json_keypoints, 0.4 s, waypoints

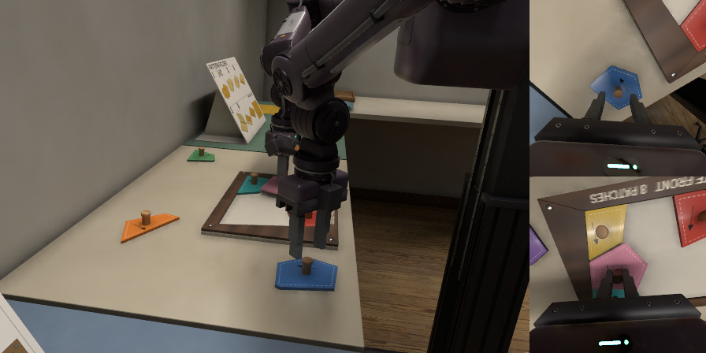R 358 -78 43, 0 0 -100, 6 100 0, 17. L 275 272 58, 0 0 -100, -66 -75 0, 44. Base. Camera 266 876 384, 13 -93 -33, -99 -16 5
{"right": {"points": [358.1, -77.7, 162.5, 356.7, -96.5, 42.6, 359.0, -59.4, 42.5]}, "left": {"points": [275.3, 272.8, 178.1, 253.9, 248.4, 58.2, 296.5, 296.4, 58.0]}, "base": [0.0, 0.0, 0.000]}

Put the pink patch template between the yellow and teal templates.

{"right": {"points": [358.2, -79.3, 161.9, 357.5, -89.4, 41.9, 358.8, -69.5, 41.9]}, "left": {"points": [274.8, 270.6, 177.5, 253.4, 246.3, 57.6, 296.0, 294.3, 57.4]}, "base": [0.1, 0.0, 0.000]}
